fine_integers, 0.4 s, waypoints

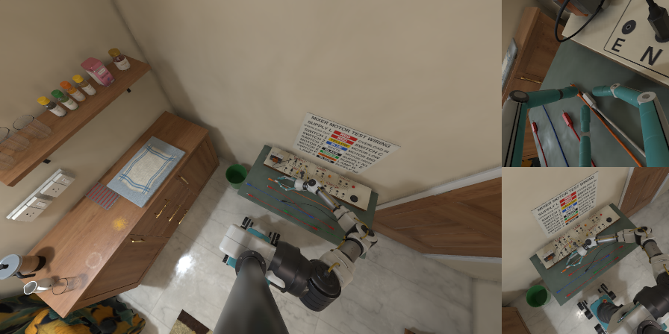R 524 37 797, 4 82 -57, -3 -57 -82, 25, tips 0 -19 199, 16 10 200, -17 10 199. Base. Camera 31 20 1992, 37 20 -91, 46 -89 0
52409,3654,79730,-21787,491,-271,2541,0,-1902,19927,1623,961,19959,-1686,966,19942,0,0,0

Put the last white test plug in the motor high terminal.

52604,3502,79660,-21801,491,-291,2569,0,-1887,19914,1653,969,19967,-1674,951,19939,-3,-3,0
